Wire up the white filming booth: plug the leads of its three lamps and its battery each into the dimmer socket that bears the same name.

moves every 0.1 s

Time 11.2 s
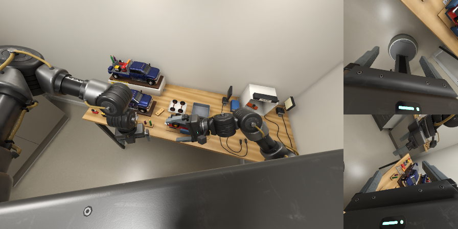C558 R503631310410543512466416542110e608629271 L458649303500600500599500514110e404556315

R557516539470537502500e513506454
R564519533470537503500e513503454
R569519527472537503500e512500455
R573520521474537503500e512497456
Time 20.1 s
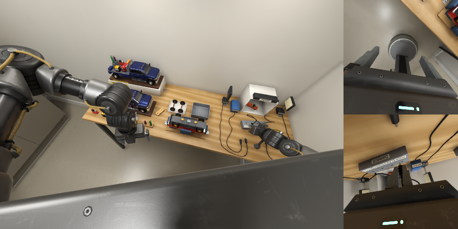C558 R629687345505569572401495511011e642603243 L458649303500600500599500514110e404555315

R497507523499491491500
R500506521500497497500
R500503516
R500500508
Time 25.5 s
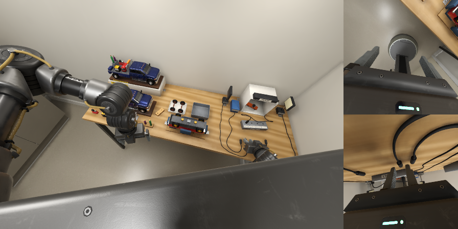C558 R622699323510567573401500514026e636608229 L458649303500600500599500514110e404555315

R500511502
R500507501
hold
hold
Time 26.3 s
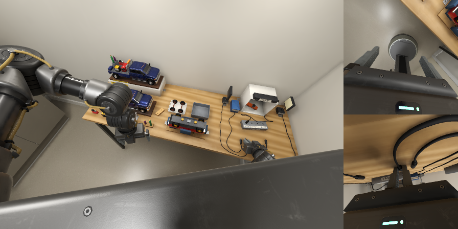C558 R622701323510567574401500514011e635611230 L458649303500600500599500514110e404555315

hold
hold
R501491500500501500500
R501482501500503503500
R504477504501513514500e508489493
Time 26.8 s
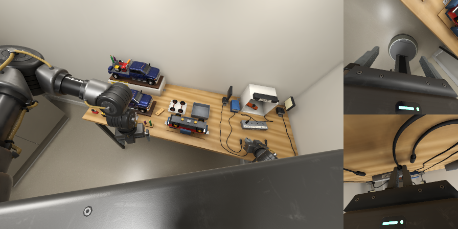C558 R622696323510567573402497517011e636609230 L458649303500600500599500514110e404555315

R506479507502524526500e504493491
R509484508503533535500e500498492
R510488510504536539500
R510491510504537540500
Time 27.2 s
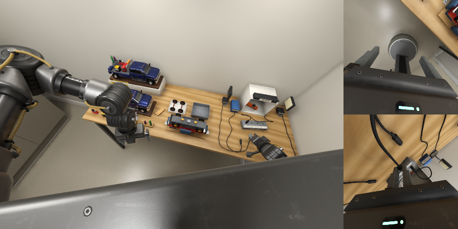C558 R626690327510569572432452556011e637607226 L458649303500600500599500514110e404555315

R509492510503538540500
R509492510503539540500
R509493511503538540500
R510495512503539540500
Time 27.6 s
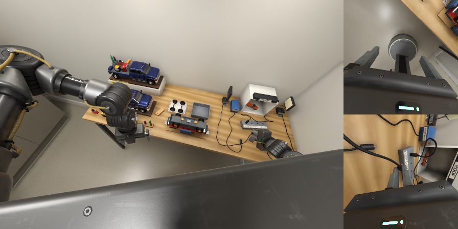C558 R630687331508571570505430571011e633611225 L458649303500600500599500514110e404555315

R510497513503539539500
R510498514502540539500
R510499514502539539500
R510499515502539539500
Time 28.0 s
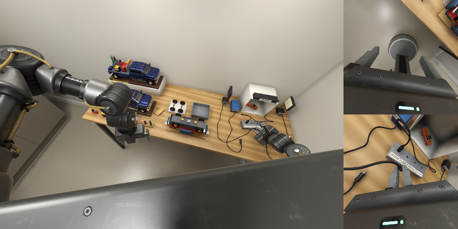C558 R634687337507573568575451545011e626618227 L458649303500600500599500514110e404555315

R510500514502539538500
R509500515501537536500
R508501515501533532500
R506504520501522521500
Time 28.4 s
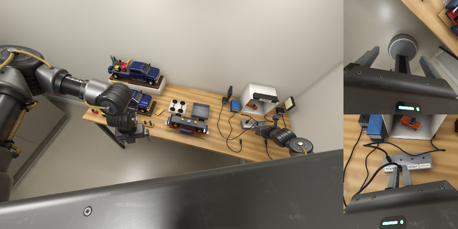C558 R638687343505574567600494499011e619626235 L458649303500600500599500514110e404555315

R503507524501511510500
R502506522500504503500
R501503517
R501500509
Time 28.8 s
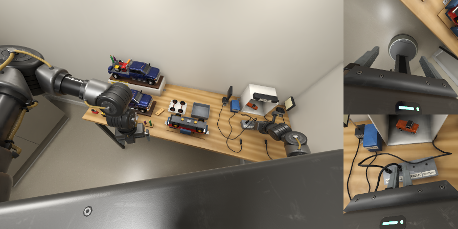C558 R639689351505574567600500493011e617627244 L458649303500600500599500514110e404555315

hold
hold
hold
hold
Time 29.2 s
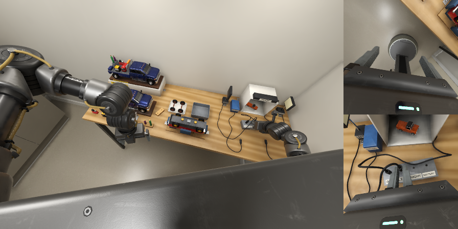C558 R639689352505574567600499493011e617627246 L458649303500600500599500514110e404555315

R499504500
R499507500
R499508500
R500508500
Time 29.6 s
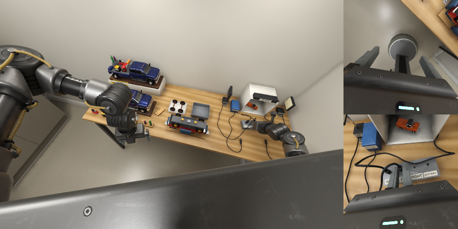C558 R639691352505574567600499493011e617628246 L458649303500600500599500514110e404555315

R500509499500500501500
R500511499
R500514499
R500515499
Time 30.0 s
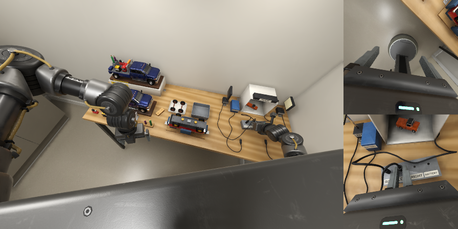C558 R640693352505573568600500493011e617628247 L458649304500600500599500514110e405556316

R500514499498500500500
hold
R500508499
R500505499
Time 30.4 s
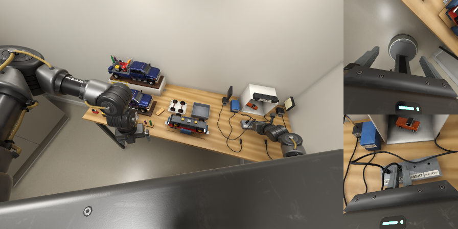C558 R640693352505573568600500493011e617628247 L458649304500600500599500514110e405556316

R500502500
R500499500
R500498500
hold
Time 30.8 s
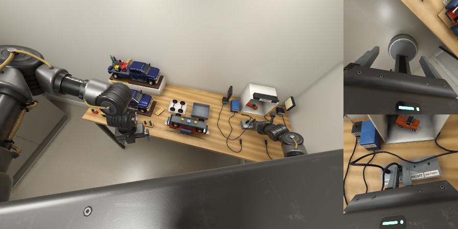C558 R639693352505574567600500493011e616628246 L458649303500600500599500514110e404555315

hold
R500498500500500500515
hold
hold
hold
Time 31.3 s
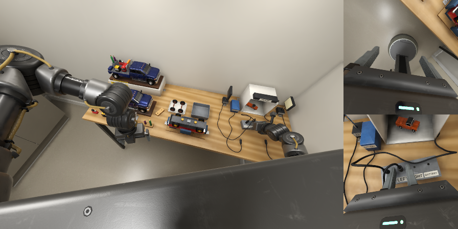C558 R639693352505574567600500493026e616628247 L458649303500600500599500514110e404555315

R499497496
R499491491
R502485479499501500506
R508480464499503500500e504496465
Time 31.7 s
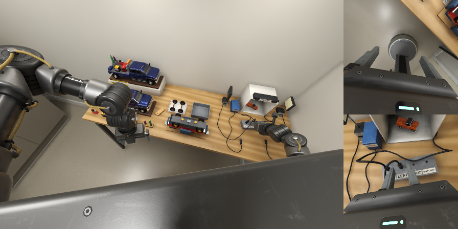C558 R639689348505575566600500493032e617627241 L458649303500600500599500514110e404555315

R516485451498505500500
R524496445497507501500
R528505445496508501500
R527509449496508501500
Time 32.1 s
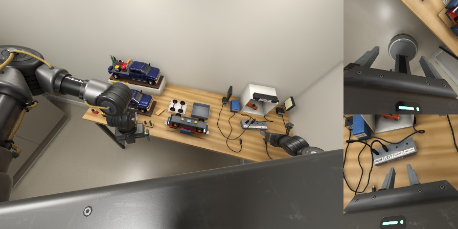C558 R648686327510577563599500484032e619624225 L458649303500600500599500514110e404555315

R520512461497507500500
R511516478
R503515493
R501508499
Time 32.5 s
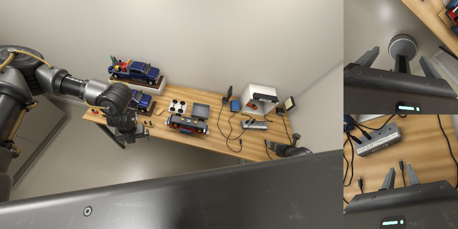C558 R653692316514579560597500478032e618623218 L458649303500600500599500514110e404555315

hold
R500500500
hold
R500503503502500500500
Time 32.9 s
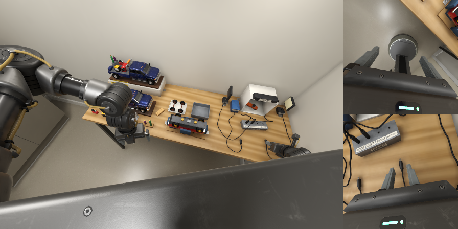C558 R653692316514579560597500478032e617623218 L458649303500600500599500514110e404555315

R501508508504500499500
R502513511506500499500
R503516511507500498500
R502515509506500498500
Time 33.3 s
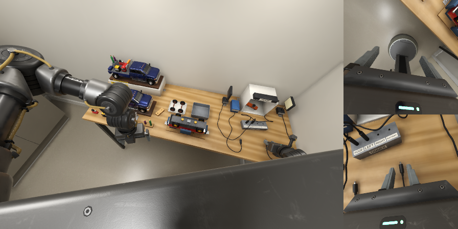C558 R654696319514575565598500478032e615626222 L458649303500600500599500514110e404555315

R501513504
R500509502
hold
hold
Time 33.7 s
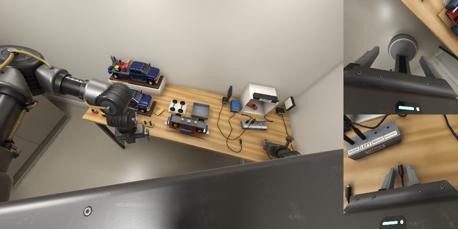C558 R654701321516572568598500478032e613628224 L458649303500600500599500514110e404555315

R500500499500500500468
hold
hold
hold
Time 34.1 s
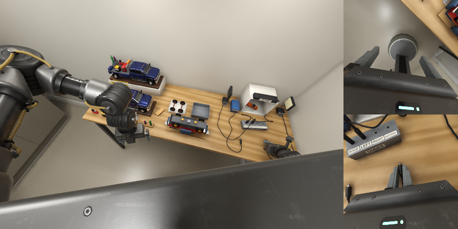C558 R654701321516572568598500478011e613628224 L458649303500600500599500514110e404555315

hold
hold
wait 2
R500492501
R500483501499498498500
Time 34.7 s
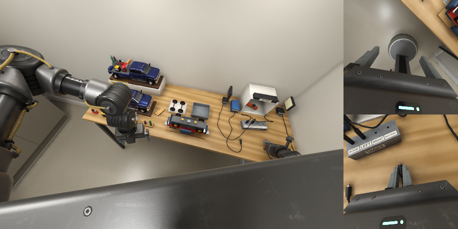C558 R654700321516572568598500478011e613627223 L458649303500600500599500514110e404555315

R499478503498488489500
R497479506497476479500
R496484509495468471500
R496489510494463466500
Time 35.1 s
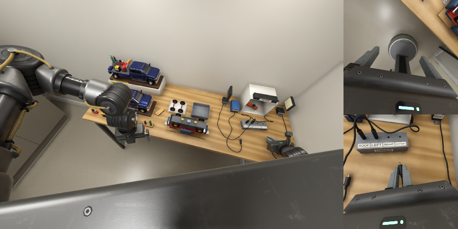C558 R654692323515571569596473507011e621622221 L458649303500600500599500514110e404555315

R496492510494462465500
R496492509495462466500
R496492510495462465500
R496494510495462465500
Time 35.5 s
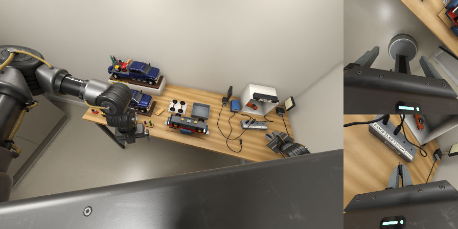C558 R652689327512570570562440550011e631613223 L458649303500600500599500514110e404555315

R496494511495462464500
R497496511495463464500
R496497513495462464500
R496497513496462464500
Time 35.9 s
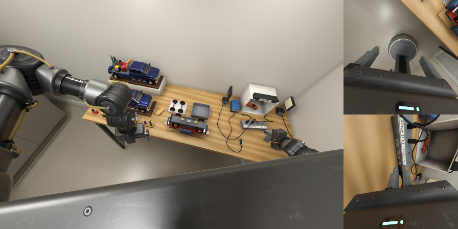C558 R650687332510570571483431570011e640604230 L458649303500600500599500514110e404555315

R496498514497462464500
R496499513497462464500
R497499514497463464500
R497500514497463464500
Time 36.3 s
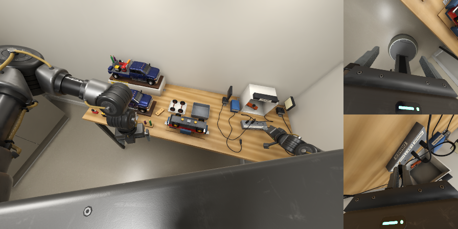C558 R649687338507569572420460546011e645598239 L458649303500600500599500514110e404555315

R497501514497466467500
R497501514497471472500
R498503519498481482500
R500507522499491491500
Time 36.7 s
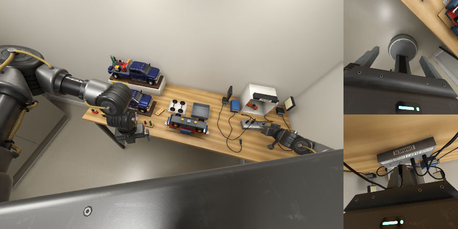C558 R648688344505570572400498509011e646596248 L458649303500600500599500514110e404555315

R501506521
R500503516
R500500509
hold
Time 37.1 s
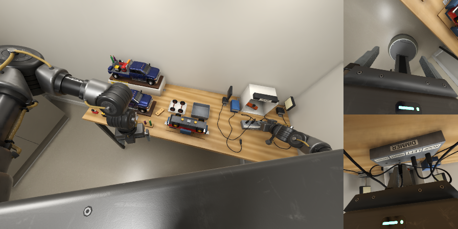C558 R648689351505570572400500507011e643600253 L458649303500600500599500514110e404555315

hold
hold
hold
R500503500
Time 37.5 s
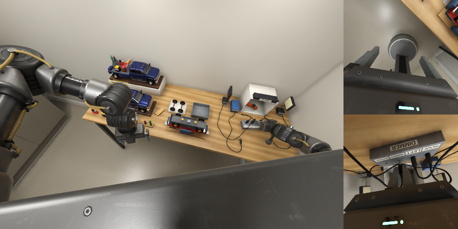C558 R648689351505570572400500507011e643600253 L458649303500600500599500514110e404555315

R500506500
R500508500
R500508500
R500509500
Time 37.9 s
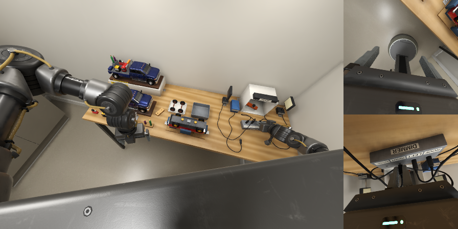C558 R648692352505569572400500507011e642602254 L458649303500600500599500514110e404555315

R500511499
R500513499
R500513499
R500512499
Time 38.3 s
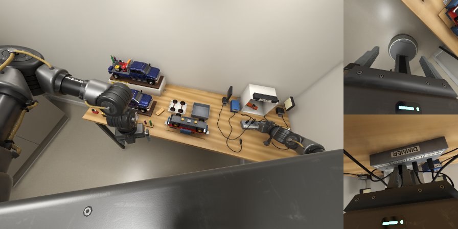C558 R649693352505568573400500507011e641604255 L458649304500600500599500514110e405556316

R500511499
R500509499
R500506499
R500502500
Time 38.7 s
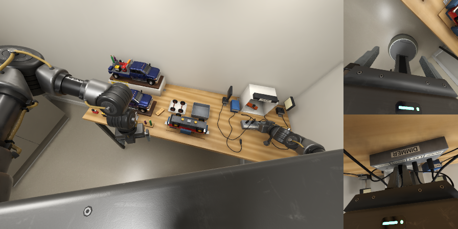C558 R649693352505568573400500507011e641604254 L458649303500600500599500514110e405556315

R500499500
Re500501498
hold
hold
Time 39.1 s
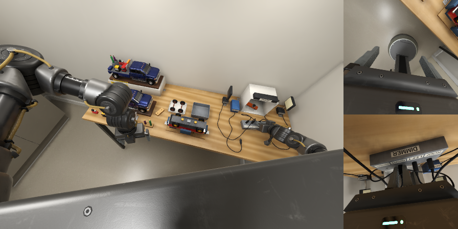C558 R648693351505570572400500507011e641603253 L458649303500600500599500514110e404555315

hold
R500499500500500500515
hold
hold
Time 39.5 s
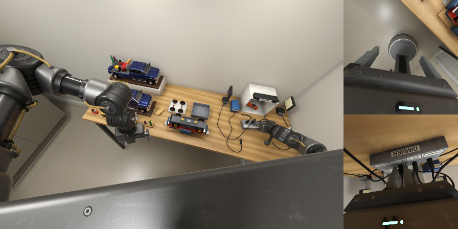C558 R648693351505570572400500507023e641603253 L458649303500600500599500514110e404555315

hold
R499499499
R499494494
R498488486500500500506
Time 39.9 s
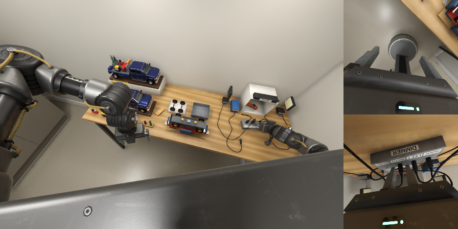C558 R648692351505570572400500507026e642602252 L458649303500600500599500514110e404555315

R490483474501501500500
R479481465501502500500
R464488461501504500500
R454497463502505500500
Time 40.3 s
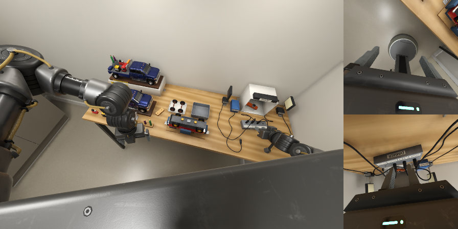C558 R637685336508569572401500511032e647595243 L458649303500600500599500514110e404555315

R449503465502506500500
R450504465502506500500
R453506467501506500500
R459509471501505499500
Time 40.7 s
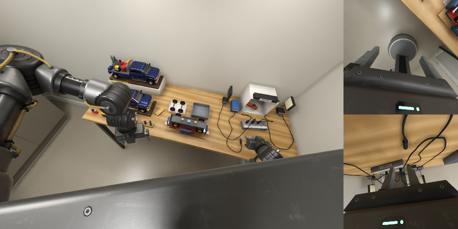C558 R618687322514567572402500519032e641602230 L458649303500600500599500514110e404555315

R473513482501504499500
R487515492
R497511499
hold
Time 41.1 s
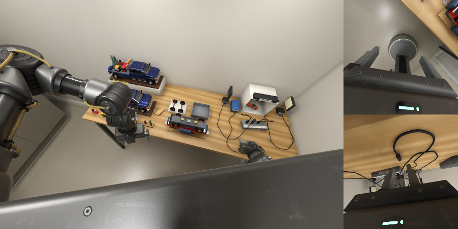C558 R613692319517567572402501522032e634610226 L458649303500600500599500514110e404555315

hold
hold
hold
hold
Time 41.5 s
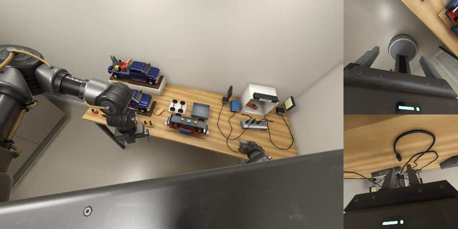C558 R613692319517567573402500522032e634610226 L458649303500600500599500514110e404555315

R501506503500500501494
R502513507
R501517508
R501516507500501500500
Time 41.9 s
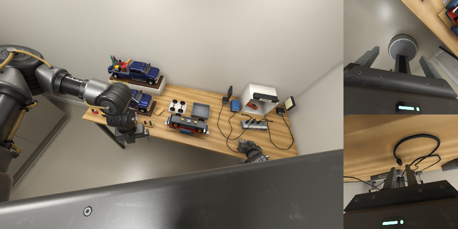C558 R613697321516567573402499522026e632613227 L458649303500600500599500514110e404555315

R500514504
R500511501
R500506500
hold
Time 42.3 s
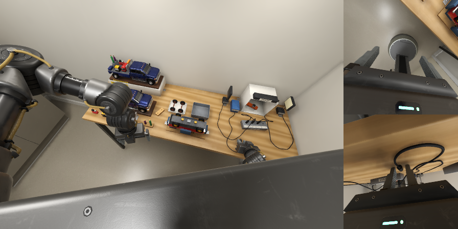C558 R614701322517567573403500523026e629616229 L458649303500600500599500514110e404555315

hold
R500500500500500500474
hold
hold
hold
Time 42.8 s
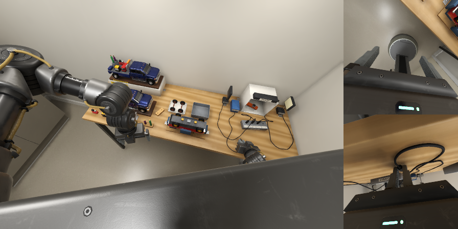C558 R613701322517567573403500523011e629616228 L458649303500600500599500514110e404555315

hold
hold
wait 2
R500491500
R502482500500502503500
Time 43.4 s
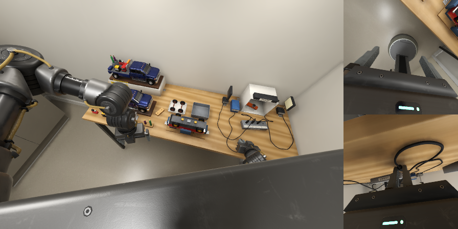C558 R613698322517567572403499523011e630615228 L458649303500600500599500514110e404555315

R510478503502512513500
R517480506504523525500
R523484509505531534500e508489493
R526488510505535539500e505492493
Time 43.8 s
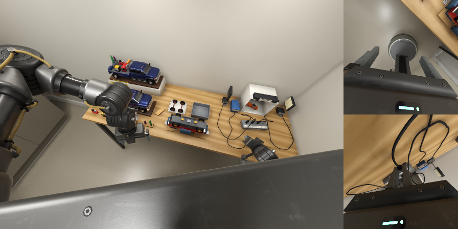C558 R621691325516569571423464552011e635610226 L458649303500600500599500514110e404555315

R528491510506536540500
R528492510506537540500
R527493510506537540500
R527494511505537540500
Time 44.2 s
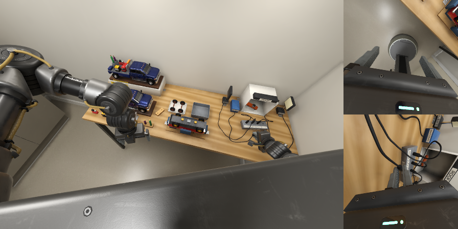C558 R632688329512571570489431572011e635609224 L458649303500600500599500514110e404555315

R527495512504538540500
R527496513504538539500
R527498514504539539500
R527499514503539539500
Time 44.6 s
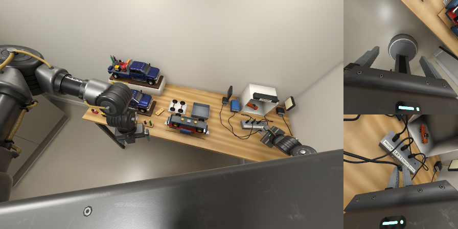C558 R644687334509573568563443553011e631614227 L458649303500600500599500514110e404555315

R527499514502538539500
R527500514502538538500
R525500515502536536500
R521501515502531531500
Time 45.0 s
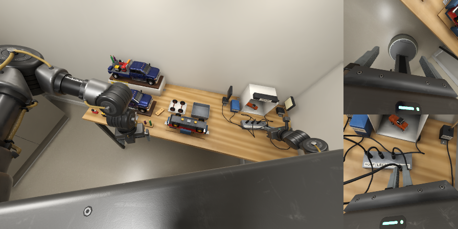C558 R654687340505574567599486508011e628619236 L458649303500600500599500514110e404555315

R514504520501520520500
R508507523500510509500
R504505522500504503500
R502503517
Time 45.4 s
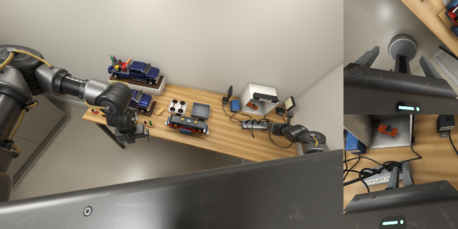C558 R658689349504574567600500493011e626620248 L458649303500600500599500514110e404555315

R500501509
hold
hold
R500499500
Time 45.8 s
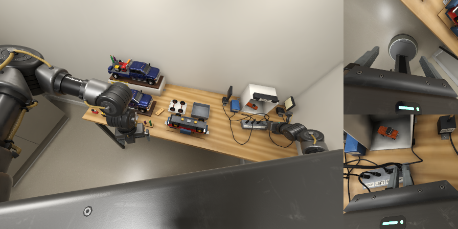C558 R658689351505574567600500493011e626620251 L458649303500600500599500514110e404555315

hold
hold
hold
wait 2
R500503501
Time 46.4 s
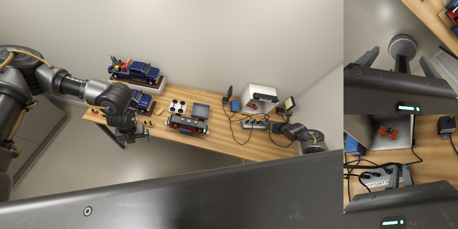C558 R658689351505574567600500493011e626620251 L458649303500600500599500514110e404555315

R500506501
R499508500
R500508499
R500510499
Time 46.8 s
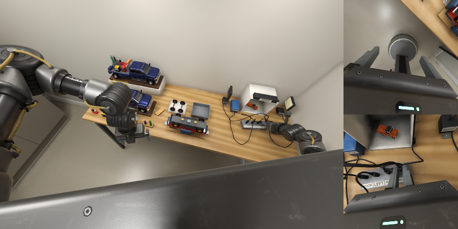C558 R658691351505574567600500493011e626620253 L458649303500600500599500514110e404555315

R500511499
R500512499
R500514498
hold
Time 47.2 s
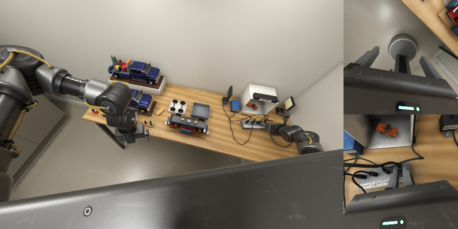C558 R658693352505573568600500493011e626621254 L458649304500600500599500514110e405555316

hold
R500508499
R500505499
R500502499
